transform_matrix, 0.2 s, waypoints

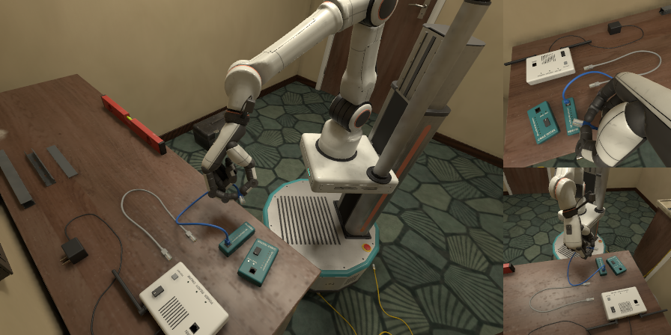R 460 387 884, -47 44 -77, 88 23 -41, 0, tips 25 51 154, 26 80 157, 9 63 92, -14 60 82, -31 59 75. Camera 480 824 1402, -7 -73 -68, -100 3 7
matrix: 0.002 0.883 -0.469 0.460 0.870 0.229 0.436 0.387 0.493 -0.409 -0.768 0.884; gripper: 0.000; thumb: 0.025 0.051 0.154; index: 0.026 0.080 0.157; middle: 0.009 0.063 0.092; ring: -0.014 0.060 0.082; little: -0.031 0.059 0.075

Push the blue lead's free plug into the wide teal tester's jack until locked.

matrix: 0.140 0.883 -0.448 0.458 0.881 0.095 0.464 0.411 0.452 -0.459 -0.765 0.887; gripper: 0.001; thumb: 0.025 0.054 0.153; index: 0.027 0.076 0.155; middle: 0.009 0.063 0.091
